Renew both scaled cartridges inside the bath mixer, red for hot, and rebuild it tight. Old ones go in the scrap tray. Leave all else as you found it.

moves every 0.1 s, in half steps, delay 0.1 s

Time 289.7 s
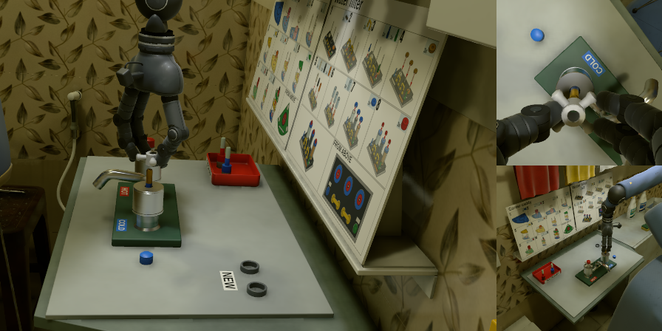C519 R464591505500600500419500559030t500473676i515526678m485526678e424472409

R495502496
R498504501
R500504503
R500504503
R497504502
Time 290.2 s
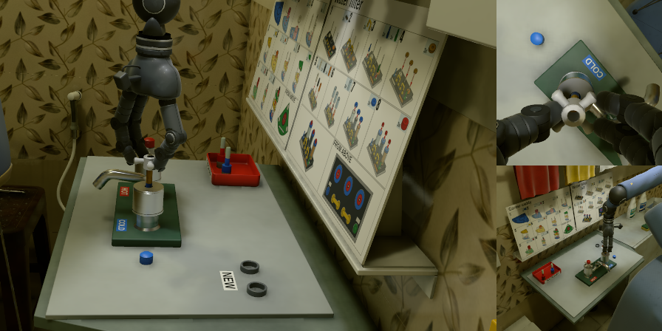C519 R464592504500600500419500559030t500473676i515526678m485526678e423472408

R497504502
R497504502
R498502501
hold
hold
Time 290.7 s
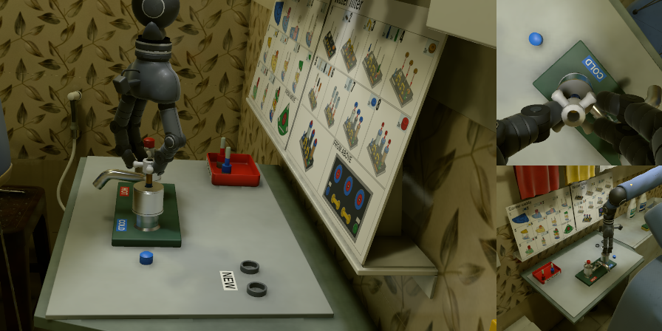C519 R464593504500600500419500559030t500473676i515526678m485526678e424473408

hold
R498508504
R498520504e510508500
R498526501
R498524501
R498518501
